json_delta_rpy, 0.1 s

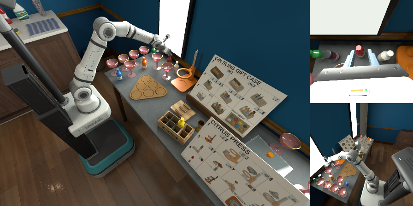R 788 -43 146, 67 5 -74, 7 -100 -1, 38. Base. Camera 9 -796 857, 40 47 -79, 77 -64 0

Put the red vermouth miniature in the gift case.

{"arm": {"position": {"x": 2.9, "y": 2.1, "z": -2.5}}}
